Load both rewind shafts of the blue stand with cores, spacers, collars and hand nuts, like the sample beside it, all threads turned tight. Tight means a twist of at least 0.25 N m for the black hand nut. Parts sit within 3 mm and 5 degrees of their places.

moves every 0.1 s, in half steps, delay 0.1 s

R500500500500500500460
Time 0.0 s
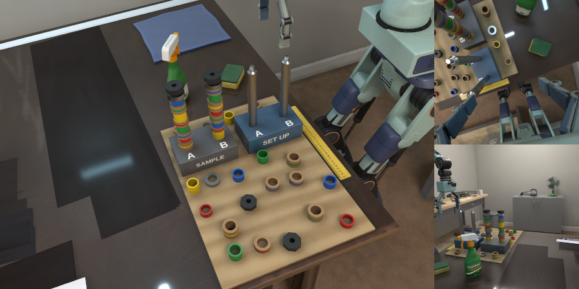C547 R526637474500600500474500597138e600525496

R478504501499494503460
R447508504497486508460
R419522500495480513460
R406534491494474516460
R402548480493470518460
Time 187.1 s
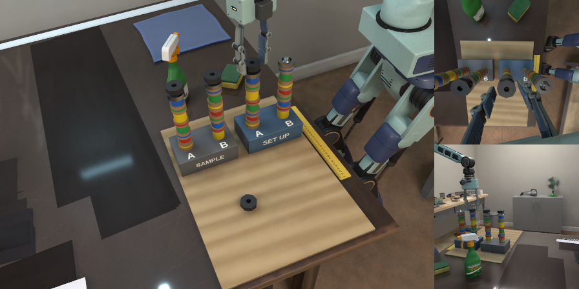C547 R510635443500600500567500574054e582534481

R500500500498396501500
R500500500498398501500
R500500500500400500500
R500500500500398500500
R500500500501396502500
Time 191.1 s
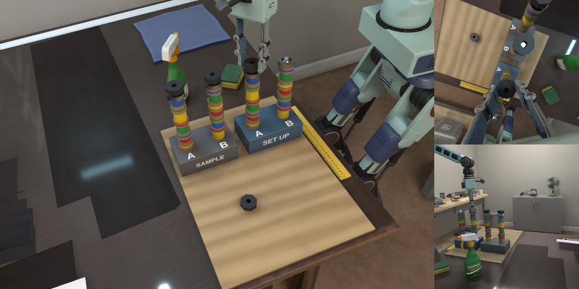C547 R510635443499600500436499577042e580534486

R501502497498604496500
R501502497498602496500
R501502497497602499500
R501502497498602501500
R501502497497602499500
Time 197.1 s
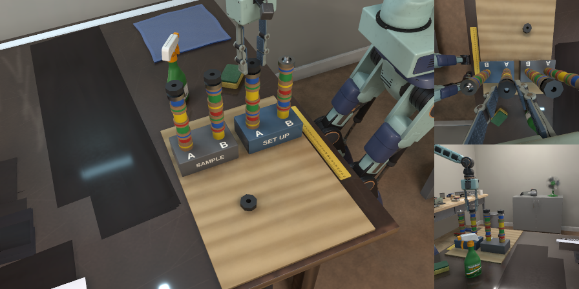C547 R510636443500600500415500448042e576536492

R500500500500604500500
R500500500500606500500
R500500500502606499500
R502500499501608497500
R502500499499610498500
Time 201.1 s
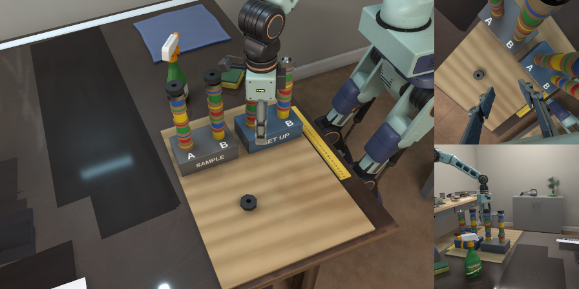C547 R512665407500600500502500600060e567554462

R481546452498462501500
R481546452498464501500
R483544451498464501500
R484544453499464503500
R484544454499464503500
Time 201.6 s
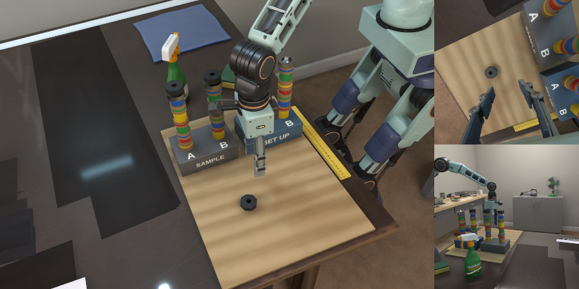C547 R507678394500600500466500594060e559570453

R484542454498464501500
R482540460498464501500
R486534467498468501500
R492520482498480501500
hold
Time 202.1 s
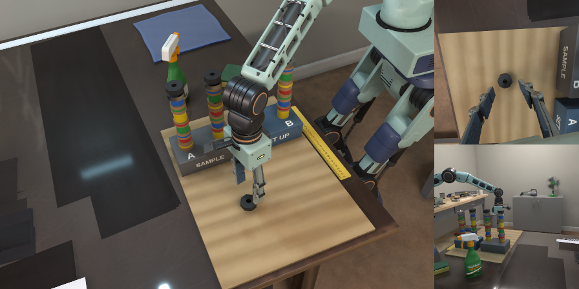C547 R504687385501600500441500581060e555585447

hold
hold
R499528498
R499552498
R499554498
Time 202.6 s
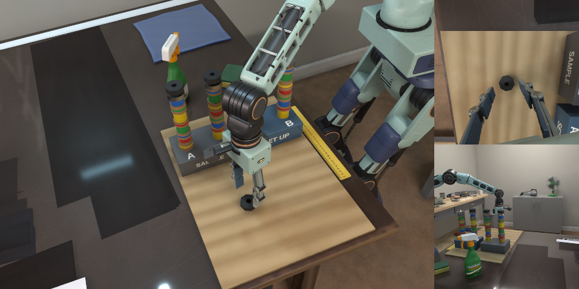C547 R503691384500600500441501580060e555589447

R499536498501498502500
R500518500
hold
hold
R499498503500502500460
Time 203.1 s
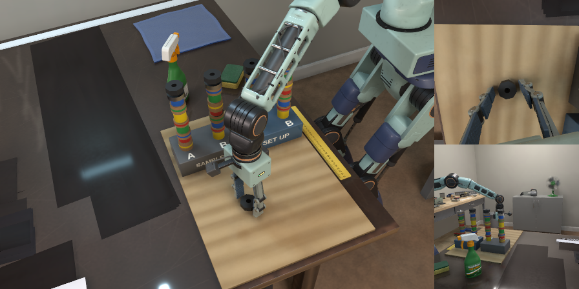C547 R503698384500600500440500580060e555592446

R498500501500500500460
R500500500500500500460
R500500500500500500460
R500500500500500500460
R500500500500500500490
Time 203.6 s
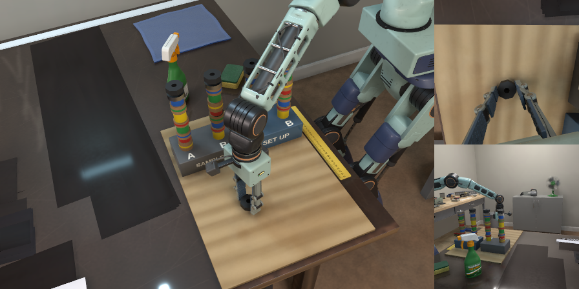C547 R503698384500600500440500580042e555592446

R500500500500500500490
R500500500500500500490
hold
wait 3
R505470511500488500500
R512438523500476500500
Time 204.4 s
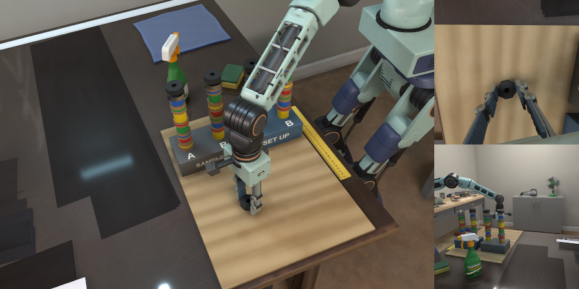C547 R504694386499600500435500576042e555589447

R519418538500470500500
R527418552500466500500
R531418561499464498500
R533418564501464497500
R532420567504464498500
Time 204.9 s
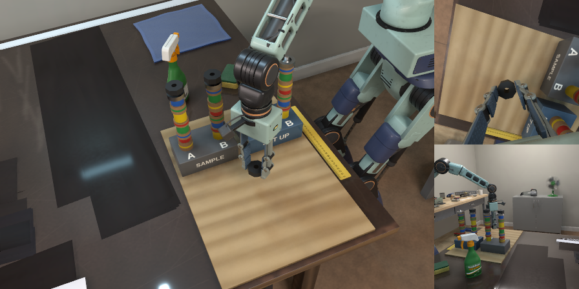C547 R511671401499600499414500551042e559563461

R534422568502464499500e526426569
R535422570501464497500
R533424571501464497500
R532424569502464499500
R533426571502464499500
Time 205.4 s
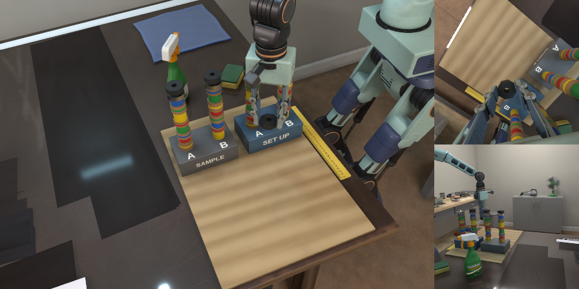C547 R521650420499600499402499519042e569543480

R532426569501462497500
R530428568501462497500
R528426569502462499500
R528430569502464499500
R525430572502464499500
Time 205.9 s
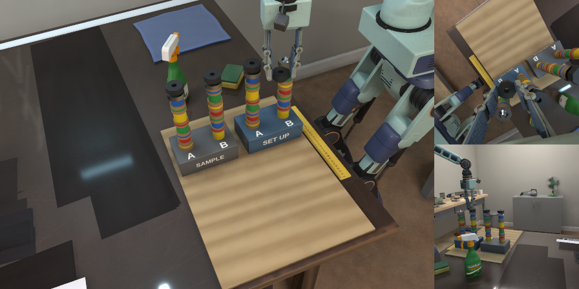C547 R528633437499600499401499487042e587530494

R522434571501464497500
R520446561501470497500
R515464544502480499500
R506480524502490499500
R501492506
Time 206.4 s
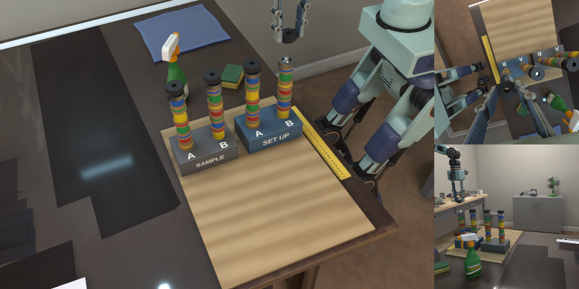C547 R533620452499600500406499465042e602525499

hold
hold
R499538498
R498572496
R498564496
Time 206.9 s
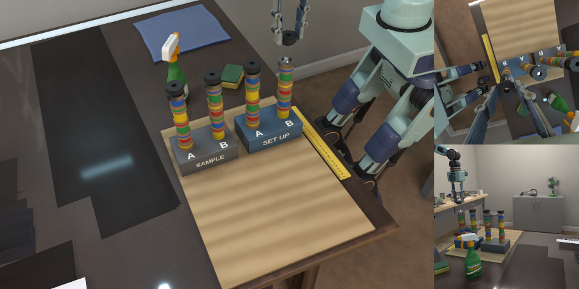C547 R532628451500600500406500465042e598526499

R500534500
R501518502
R501514502
R500510500
hold
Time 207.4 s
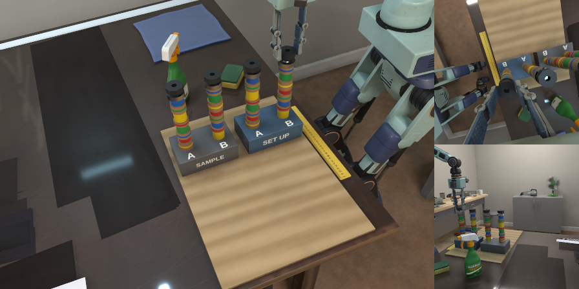C547 R532634451500600500406500465042e596527499

hold
R497502499500542500500
R497502499500584500500
R497504499500600500500
R497504499500600500500
R497504499500600500500
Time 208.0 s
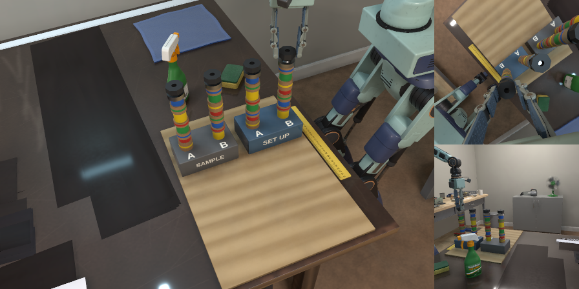C547 R532634451500600500405500532042e597526497

R497504499500602500500
R497504499500602500500
R497504499500602500500
R497504499499602498500
R499504498499600498500
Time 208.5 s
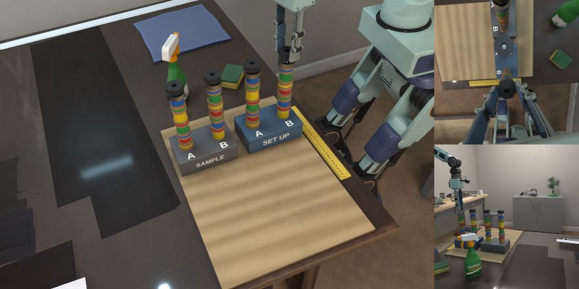C547 R532634452500600500462500593042e598526495

R499504498500602500500
R499504498500600500500
R499504498500602500500
R499504498500604500500
R499504498500600500500
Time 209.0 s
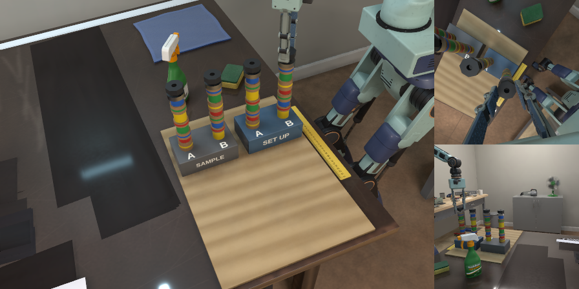C547 R532634452500600500563500578042e599526494

R499504498500600500500
R499504498499602498500
R499504498499600498500
R499504498500602500500
R498504496500600500500
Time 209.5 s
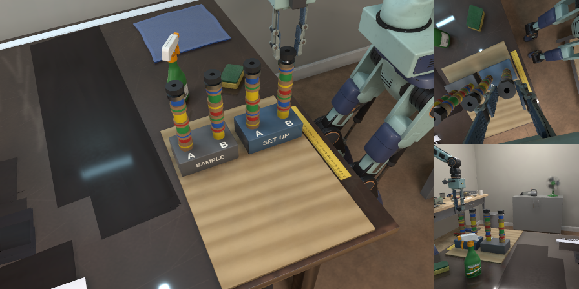C547 R532634452500600500600500504042e600526492

R498504496499600498500
R498504496499594498500
R498504496500562500500
hold
hold
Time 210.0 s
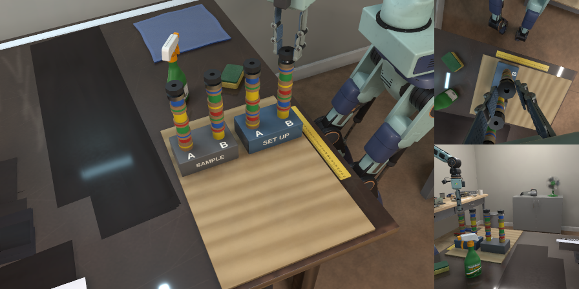C547 R533634452500600500577501436042e600526491

hold
R497504497498500501513
hold
hold
hold
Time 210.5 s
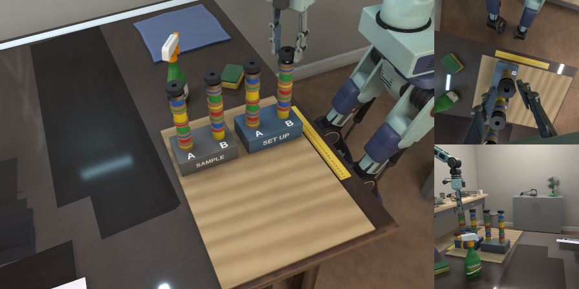C547 R532635451500600500577500436055e600526491

R503498501500478500500
R500498500500436500500
R500500500500406500500
R500500500500398500500e491500510
R500500500500396500500
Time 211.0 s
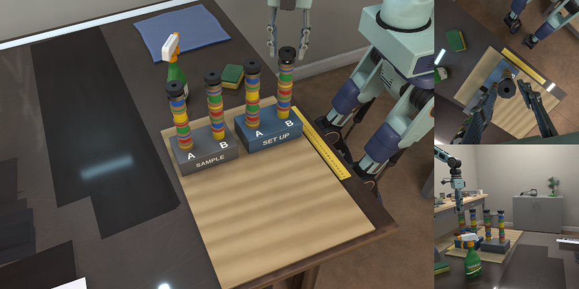C547 R532635452500600500600500502055e599526493

R500500500500398500500
R500500500500396500500
R500500500500398500500
R500500500500396500500
R500498500498396501500
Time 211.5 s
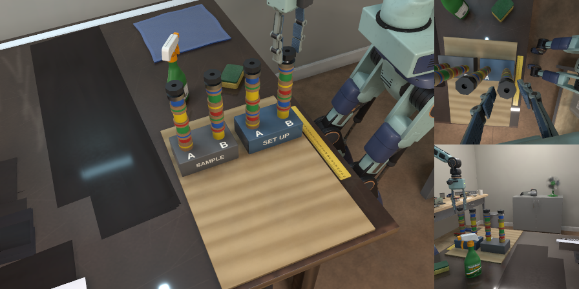C547 R532635452500600500562500578055e598526494

R500498500498396501500
R500500500501398502500
R499500498501398502500
R500500500500398500500
R500500500500396500500
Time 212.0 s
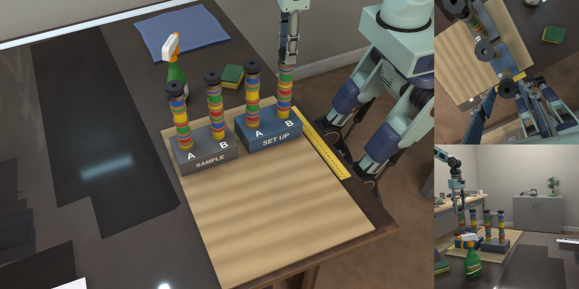C547 R532634452500600500460500592055e598526495

R500500500500398500500
R500500500500398500500
R500500500500396500500
R500500500501398502500
R500500500501396502500
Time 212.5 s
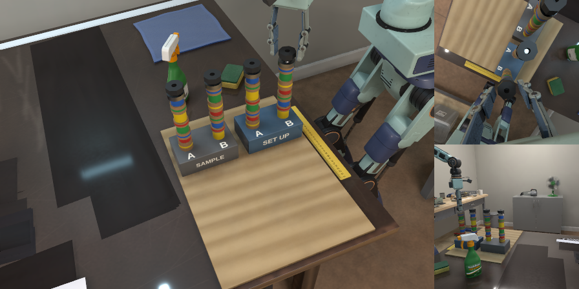C547 R532634451500600500402500518055e597526497

R500500500500396500500
R500500500500396500500
R500500500500398500500e493502514
R500500500500398500500
R498498501500396500500
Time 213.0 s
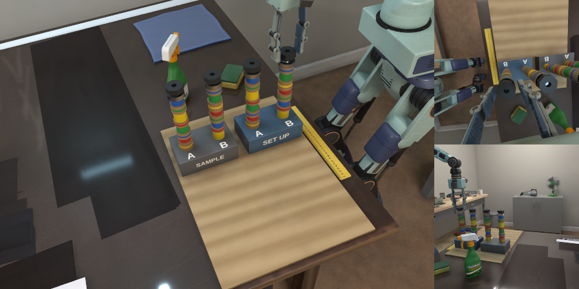C547 R532634451500600500424500435055e595527499

R500498500498396501500
R500500500498396501500
R500500500501396502500
R500500500501422502500
R500500500500462500500
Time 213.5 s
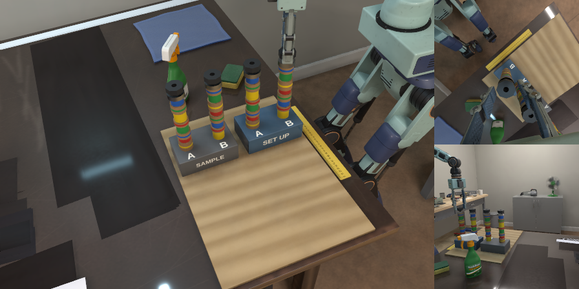C547 R532634451500600500505500400055e594527502

hold
hold
R500500500500502500460
R500500500500502500460
R500500500500500500460
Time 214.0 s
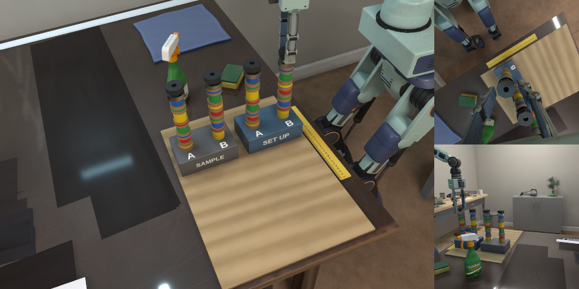C547 R532634452500600500509500400043e594527502

R500500500500500500460
R501500497500500500490
R499500498500500500490
R499500498500524500490
R501500497500566500500
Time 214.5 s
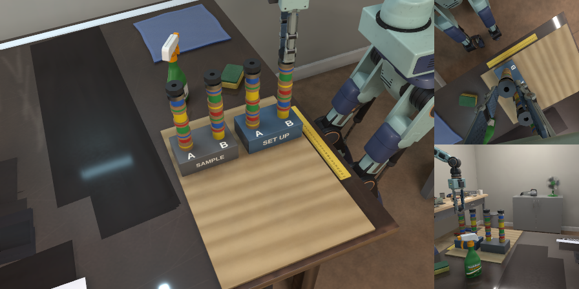C547 R532634452500600500495500400042e594527502

R501500497500594500500
R501500497500602500500
R501500497500602500500
R501500497499604498500
R500500496499604498500
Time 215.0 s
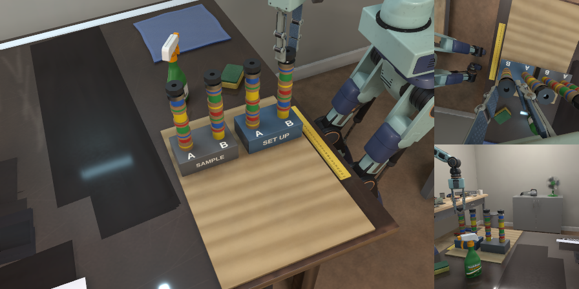C547 R532634452500600500415500447042e596526499

R500500496500606500500
R498500496500604500500
R498500496499604498500
R498500496499604498500
R498500496499602498500
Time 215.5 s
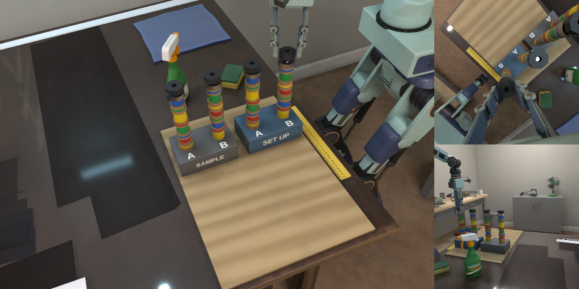C547 R532634452500600500409499541042e597526497

R498500496499604498500
R498500496497604499500
R497502497497606499500
R497502497497606499500
R497502497497604499500
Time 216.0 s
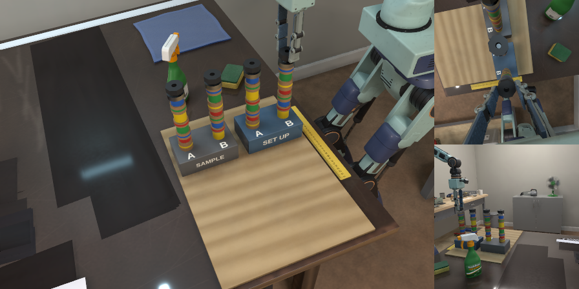C547 R533634452500600501484499599042e598526495

R497502497497604499500
R497502497497604499500
R497502497498606501500
R497502499498604501500
R497502499498604501500
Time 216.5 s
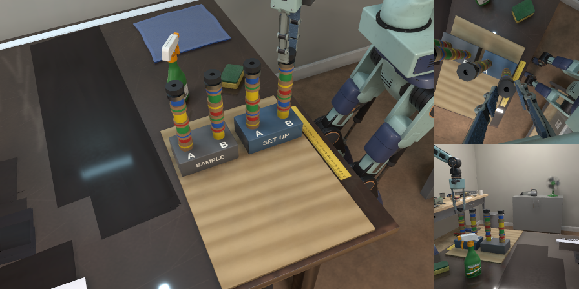C547 R532634451500600500567500575042e599526493

R497502499498602501500
R497502499498604501500
R497502499500604500500
R498502501500604500500
R498502501500602500500e502500504
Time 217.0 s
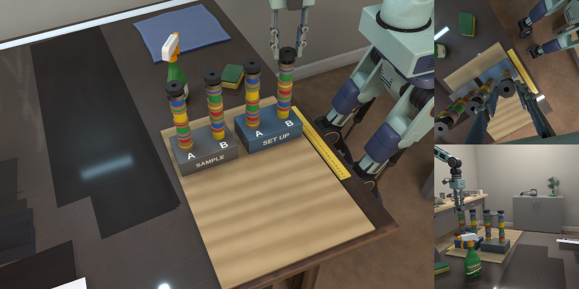C547 R532634451500600500599500486042e600526492

R500502500500602500500
R500502500500582500500
R500502500500536500500
hold
R500502500500502500500
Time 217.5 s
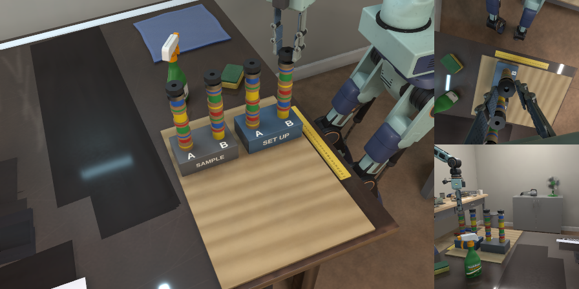C547 R532635451500600500577500436042e600526492

hold
hold
R500502500500498500513
hold
hold
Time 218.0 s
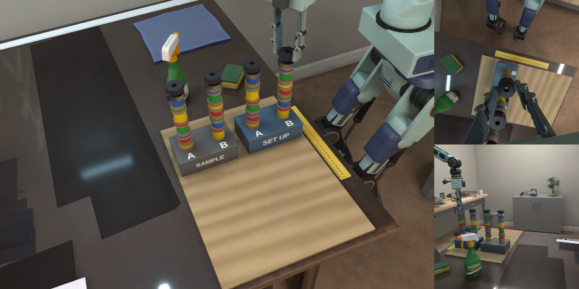C547 R532635451500600500577500436051e600526492

hold
R500498500500478500500
R500498500500436500500
R500500500500406500500
R500500500500398500500
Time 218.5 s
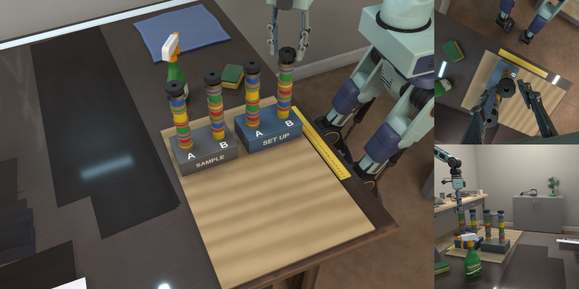C547 R532635451500600500598500482055e599526492

R500500500500398500500
R500500500500396500500
R500500500498398501500
R500500500498398501500
R500500500501396502500
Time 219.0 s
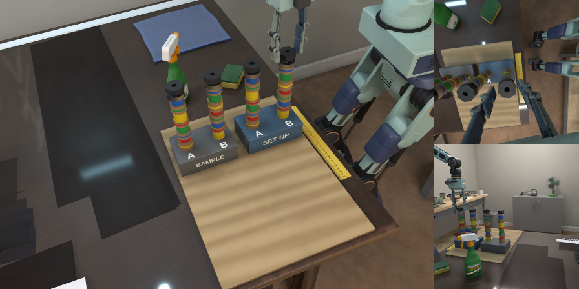C547 R532635451500600500569500572055e599526494

R500500500501398502500
R500500500500398500500
R500500500500396500500
R500500500500398500500
R500500500500396500500
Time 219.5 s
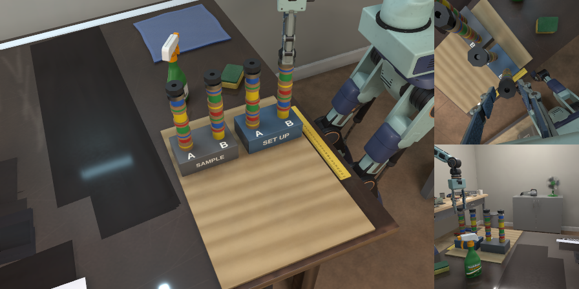C547 R532635451500600500488500599055e598526495

R498500501500398500500
R500500500500398500500
R500500500501398502500
R500500500501396502500e492500512
R500500500500398500500
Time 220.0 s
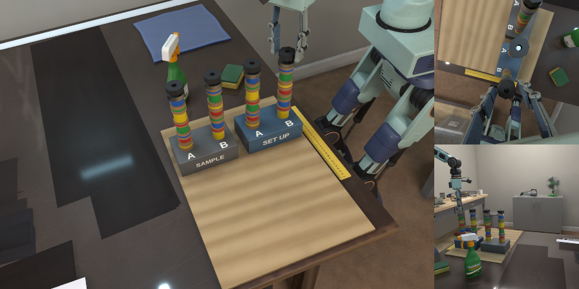C547 R532635451500600500411500546055e597526497

R498500501500396500500
R502500499500396500500
R502500499500398500500
R500500500500396500500
R498500501500398500500
